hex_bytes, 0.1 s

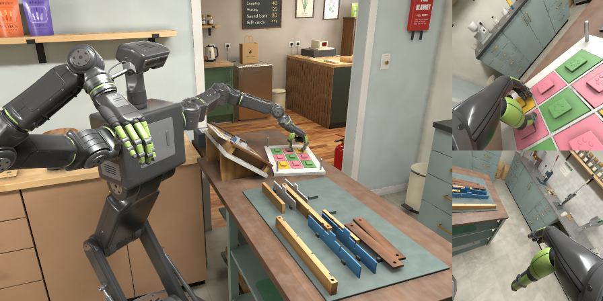R -220 290 756, 0 100 0, 80 0 -60, 96, tips 15 -12 123, 21 106 124, 4 106 125, -13 107 122, -28 104 102. L 339 648 1662, 0 100 0, -100 0 2, 35, tips 15 -22 124, 24 -72 125, 6 -73 125, -10 -40 66, -22 -39 59. Base. Camera 687, -1 36 93, 100 3 0

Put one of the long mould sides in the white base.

8008008008008008000008008008008008008008008008008008008008008008007FC7FF7D4800800800A18800800800800800800800800800800800800800800800800800800
